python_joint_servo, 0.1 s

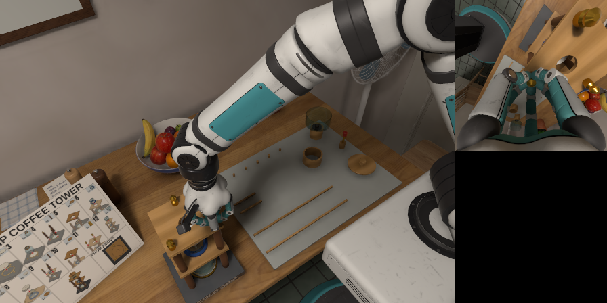R joints -48 20 115 0 45 66, 379 351 301, 0 0 -100, 95 -31 0, 8, tips 0 -12 146, 12 -4 146, 7 10 146, -7 10 146, -11 -3 146. Torso joints 778. Base. Camera -6 464 949, 62 -29 -73, -51 -85 -10
arm.servo_j([-0.831, 0.357, 2.002, 0.001, 0.778, 1.150])
arm.gripper.move(0.008)
arm.move_thumb(0.000, -0.012, 0.146)
arm.move_index(0.012, -0.004, 0.146)
arm.move_middle(0.007, 0.010, 0.146)
arm.move_ring(-0.007, 0.010, 0.146)
arm.move_little(-0.011, -0.003, 0.146)
torso.move(0.778)
base.move(0.000, 0.000, 0.000)

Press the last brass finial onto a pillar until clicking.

arm.servo_j([-0.829, 0.345, 2.004, 0.002, 0.793, 1.147])
arm.gripper.move(0.012)
arm.move_thumb(0.001, 0.008, 0.133)
arm.move_index(-0.016, 0.006, 0.124)
arm.move_middle(-0.011, -0.015, 0.124)
arm.move_ring(0.009, -0.012, 0.126)
arm.move_little(0.017, 0.005, 0.125)
